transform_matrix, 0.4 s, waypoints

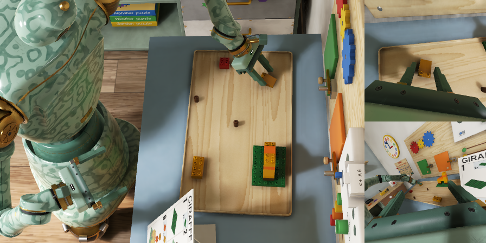R 443 -178 978, 48 88 -7, 86 -48 -17, 110. L 579 391 750, 62 6 -78, 9 -100 0, 45. Base. Camera 1046 -554 2356, -33 37 -87, 84 53 -10
right matrix: 0.179 0.860 0.477 0.443 -0.018 -0.482 0.876 -0.178 0.984 -0.166 -0.071 0.978; gripper: 0.110
left matrix: 0.782 0.090 0.617 0.579 0.069 -0.996 0.058 0.391 0.620 -0.002 -0.785 0.750; gripper: 0.045
base: 0.000 0.000 0.000

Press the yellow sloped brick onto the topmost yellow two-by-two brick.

right matrix: 0.179 0.860 0.477 0.443 -0.019 -0.482 0.876 -0.179 0.984 -0.165 -0.070 0.978
left matrix: 0.781 0.092 0.618 0.580 0.070 -0.996 0.059 0.391 0.621 -0.002 -0.784 0.740
